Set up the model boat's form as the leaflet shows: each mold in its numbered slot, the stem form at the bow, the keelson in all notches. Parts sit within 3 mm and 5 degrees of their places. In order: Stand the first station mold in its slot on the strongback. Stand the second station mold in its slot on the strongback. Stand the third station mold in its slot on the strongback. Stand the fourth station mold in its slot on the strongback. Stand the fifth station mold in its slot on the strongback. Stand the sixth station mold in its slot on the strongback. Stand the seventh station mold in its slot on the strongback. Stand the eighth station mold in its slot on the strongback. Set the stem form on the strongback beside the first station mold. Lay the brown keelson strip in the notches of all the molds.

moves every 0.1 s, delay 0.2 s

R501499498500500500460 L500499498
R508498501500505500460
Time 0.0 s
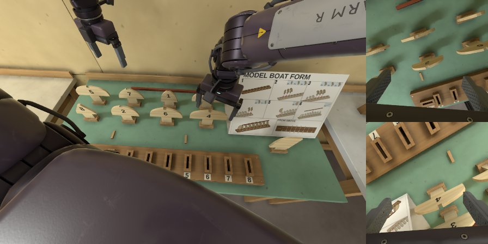C558 R527607326500600500411500546110e556498260 L435585366500600500589500453110e411500294 E528557

R519495504500512500460
R526494505500522500500
R526494505500534500460
R524495505500540500460e523511506
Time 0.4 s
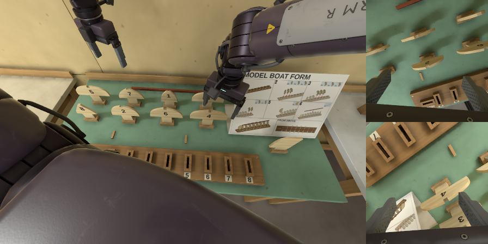C558 R534605328500600500422500562081e561498260 L435585366500600500589500453110e411500294 E528557

R521495504501541500470e524513507
R519496503500541500500
R518495504500541500500
R519495504500542499500
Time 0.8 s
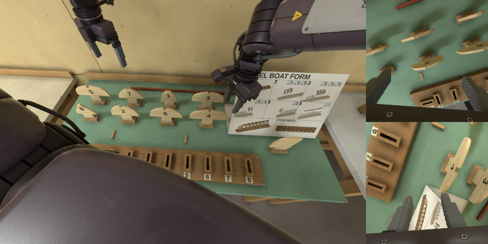C558 R543603330499600500474500597040e571502262 L435585366500600500589500453110e410500294 E528557

R519495504500542499500
R519496503500541500500 L501499498
R520496504501541500500
R520496504501541500500
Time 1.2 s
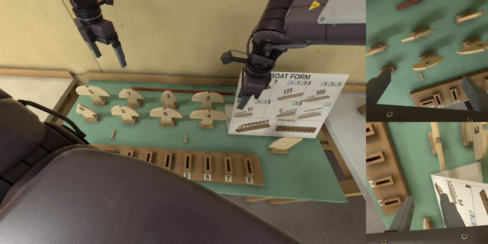C558 R552601333500600499538501593040e577506263 L435585366500600500589500453110e411500294 E528557

R519495503500541500500
R519495503500541500500
R519496503500541500500
R519495504500541500500
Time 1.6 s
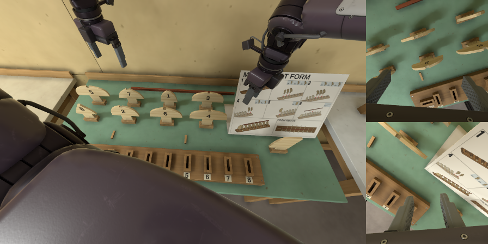C558 R560600335500600500586500551040e582510263 L435585366500600500589500453110e410500294 E528557

R520495504500542500500e501506504
R519496503500541500500
R519496503500541499500
R519496503500542499500
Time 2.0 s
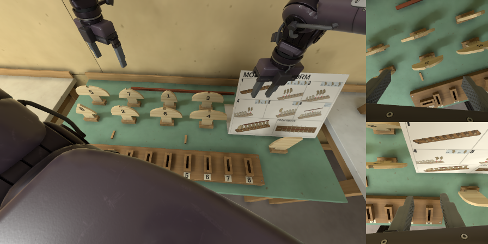C558 R570598338500600500598500482040e585513264 L435585366500600500589500453110e410500294 E528557

R519495504500541500500e498506505
R519495503500541500500e495501504
R519495503500541500500e495502505
R519495503500541500500e494504506
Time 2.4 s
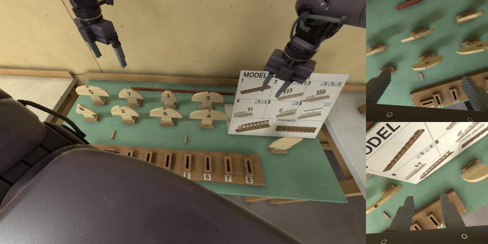C558 R577596340500600500573500432040e586515265 L435585366500600500589500453110e410500294 E528557

R519496504500541500500e493504506
R519495504500542500500e492505507
R520495503500542499500e492505507
R522496503500541499500e491507509
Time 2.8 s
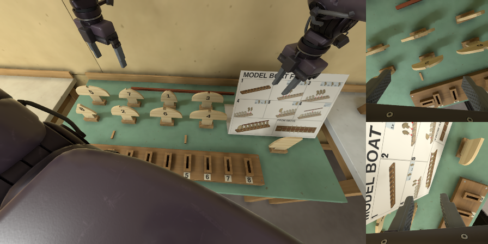C558 R587594343500600500509500400040e584516266 L435585366500600500589500453110e410500294 E528557

R524495504500540500500e489510511
R525495505500532500500e486512513
R522495504500519500500e486511512
R514496502501508500500
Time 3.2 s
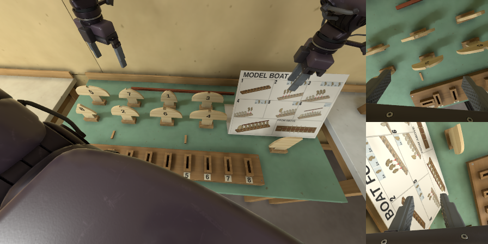C558 R596592346500600499460499408040e580519270 L435585366500600500589500453110e410500294 E528557

hold
hold
hold
hold
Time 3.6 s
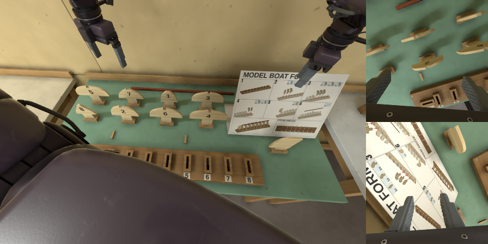C558 R599591347500600500453500412040e579520271 L434585366500600500589500453110e410500294 E528557

R501500497
R500500495
hold
hold
hold
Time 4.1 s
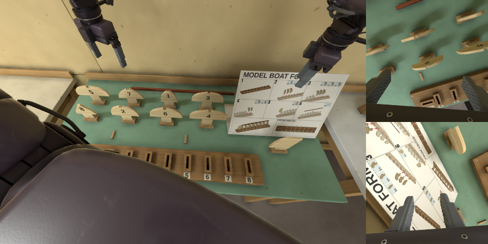C558 R599591347500600500454500411040e580519270 L435585366500600500589500453110e410500294 E528557

hold
hold
B499503504
B496511512
B493522523
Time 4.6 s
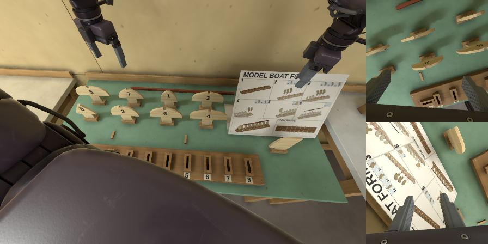C558 R599591347500600500453500411040e579519271 L434585366500600500589500453110e409500294 E528557

B489532534
B486539543
B483545549
B482549553
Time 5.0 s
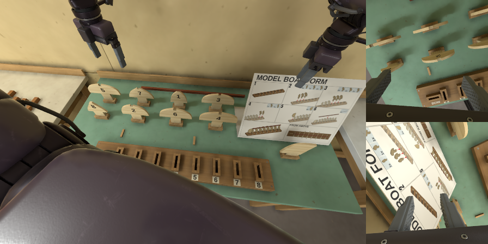C558 R598591347499600500453500411040e574519273 L433584366499600500589500453110e403500293 E528557

B481551555
R502500495 B481550555
R502501495500500500500 B482548553
B484544549
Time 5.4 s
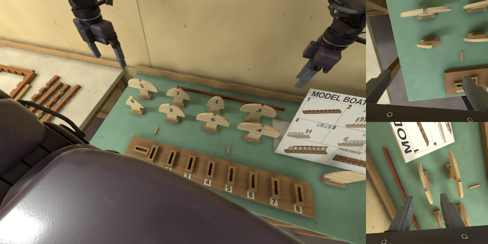C558 R599591346500600500454500411040e580519270 L434585366500600500589500453110e410500293 E528557

B486538541
B489531533
B493521523
B496511512
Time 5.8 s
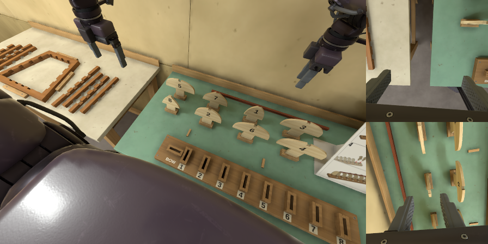C558 R600591346500600500454500411040e582519270 L435585366501600500589499453110e412500293 E528557

R505501497
hold
hold
hold
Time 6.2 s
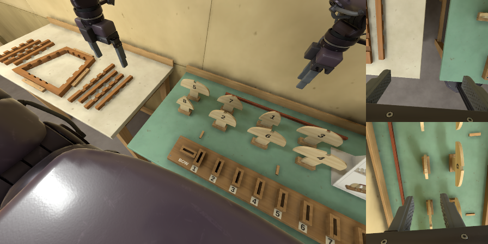C558 R601591346500600500453500412040e581519270 L436585366500600500588500453110e412500294 E528557

hold
hold
hold
hold
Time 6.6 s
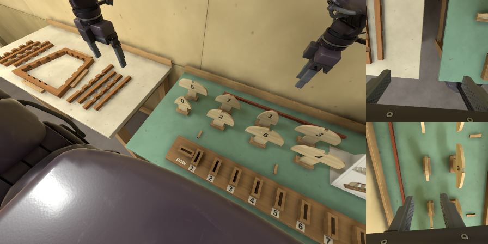C558 R599591347500600500454500411040e579519271 L434585366500600500588500453110e410500294 E528557

hold
hold
R499512497
R499527497
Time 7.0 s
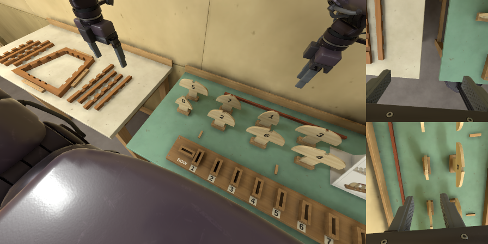C558 R600591346500600500454500411040e580519271 L435585366500600500589500453110e410500294 E528557

R501543497
R503553497
R503557497
R503552497501501500500
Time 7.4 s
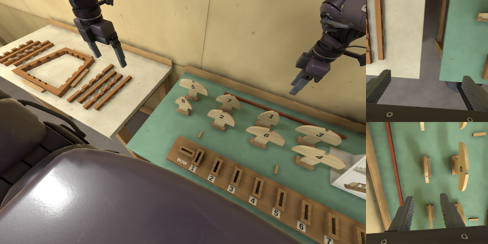C558 R600606346500600500454500411040e587527271 L435585366500600500589500453110e410500294 E528557

R501538497
R500523497
R500510497
hold
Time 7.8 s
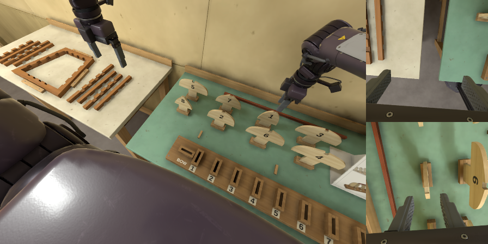C558 R600626346500600500453500412040e589536272 L434585366500600500588500453110e410500294 E528557

R500499497500500500500
hold
hold
hold
R500499498
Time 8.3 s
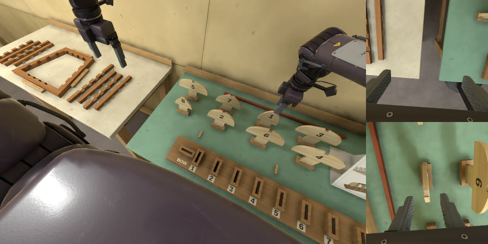C558 R601628346500600500453500412040e590537272 L434585366500600500589500453110e410500294 E528557

R500499499
hold
hold
hold
R500510497500500500488e497515505
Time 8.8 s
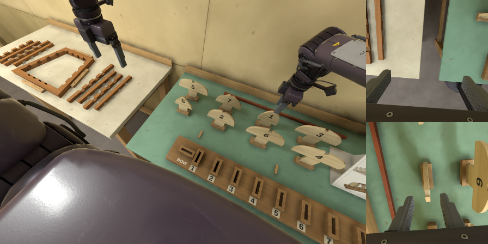C558 R601628346500600500453500412040e589537272 L434585366500600500589500453110e410500294 E528557

R500521497e498524506
R501530497
R501532498
R500527498e493525506
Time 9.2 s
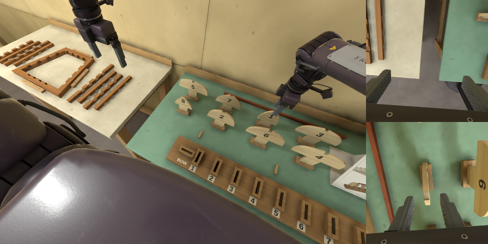C558 R601636346500600500453500412033e590544274 L434585366500600500589500453110e410500294 E528557

R500518497
R500509497
hold
hold
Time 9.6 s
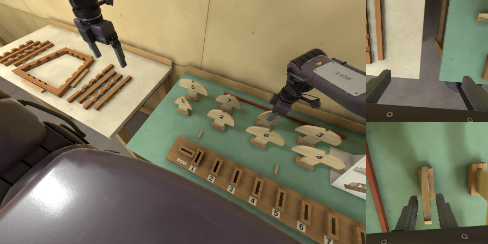C558 R601645346500600500453500412028e589551274 L434585366500600500589500453110e410500294 E528557

R500499497500499500472
hold
R500500497500500500500
hold
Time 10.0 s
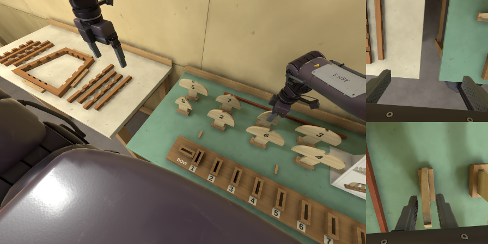C558 R601645346500600500454500411028e588551275 L434585366500600500589500453110e410500294 E528557

hold
hold
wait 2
R500488497
R499476497
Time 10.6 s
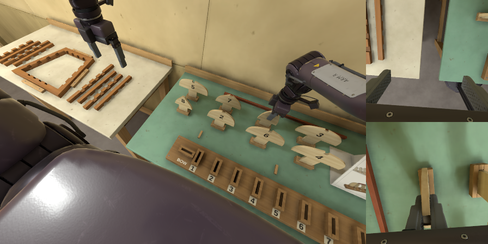C558 R601645346500600500453500412008e588551275 L434585366500600500589500453110e410500294 E528557

R498464496500498500500
R494456494500494500500
R484453489500487500500
R473454484500480501500
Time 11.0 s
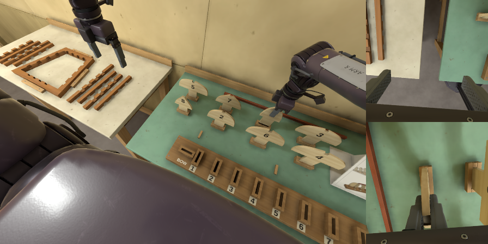C558 R599631345500600500457500410008e591541272 L434585366500600500589500453110e410500294 E528557

R463464478499476500500
R456476474499474500500
R452487473500473501500e502481490
R451494473500474501500
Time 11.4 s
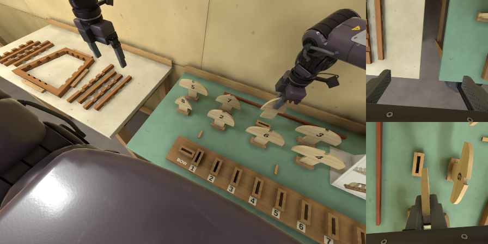C558 R586616339501600500486500401008e596528265 L434585366500600500589500453110e410500294 E528557

R451501472499474500500
R450505473500474500500
R450508473500474501500
R450509473500474501500
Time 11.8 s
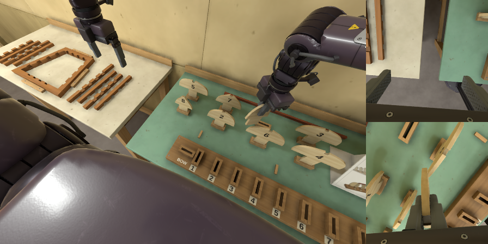C558 R565614327501600500527500404008e596522262 L434585366500600500589500453110e410500294 E528557

R451510473500474500500e485498511
R452511473500474500500e481498513
R451511474500474501500e479500514
R451512474500475501500
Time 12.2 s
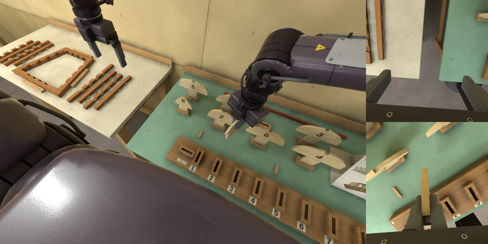C558 R540619314501600500567500426008e590522266 L435585366500600500589500453110e410500294 E528557

R452514473500479500500
R456515475500485500500
R470515483500492500500
R485514491
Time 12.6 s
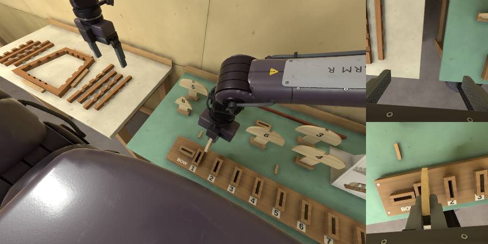C558 R521625304500600500586500449008e579524273 L435585366500600500589500453110e411500294 E528557

R496508496500500501500
hold
R501499498
hold
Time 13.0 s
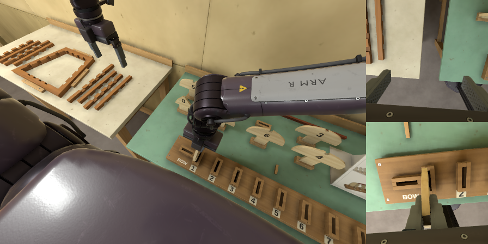C558 R515630301500600500588500452008e577526275 L435585366500600500589500453110e411500294 E528557

hold
hold
hold
R501500500
